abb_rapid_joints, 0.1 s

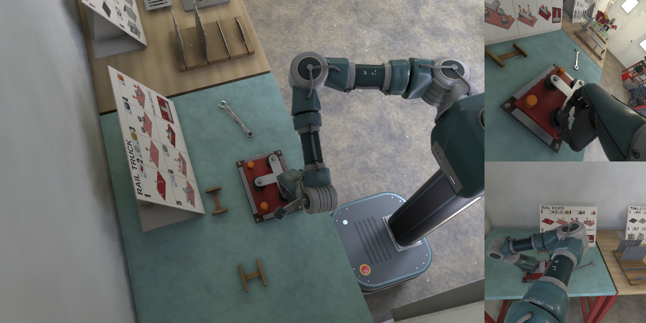R joints 90 25 -109 106 73 -107 163, 477 -100 51, 1 0 -100, 16 -99 1, 2, tips 17 34 106, 18 57 108, 7 45 63, -10 43 56, -22 42 51. Torso joints 716. Base. Camera 730 291 1245, -12 -40 -91, -96 29 0
MoveAbsJ [90.0,25.3,-109.3,105.9,72.8,-107.1,162.7], vmax, fine, tool0;
g_MoveTo 2.1;
Set_thumb [17.1,33.9,106.3];
Set_index [18.4,57.2,107.7];
Set_middle [6.6,44.8,62.9];
Set_ring [-10.5,42.9,55.7];
Set_little [-22.1,42.0,50.7];
Set_torso [715.7];
Set_base [0.0,0.0,0.0];

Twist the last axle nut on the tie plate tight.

MoveAbsJ [91.1,25.1,-111.1,106.4,72.7,-105.3,162.0], vmax, fine, tool0;
g_MoveTo 4.0;
Set_thumb [17.1,31.9,106.3];
Set_index [18.5,57.8,107.6];
Set_middle [6.6,44.9,62.8];
Set_ring [-10.7,43.2,55.6];
Set_little [-21.7,42.0,50.6];
Set_torso [719.0];
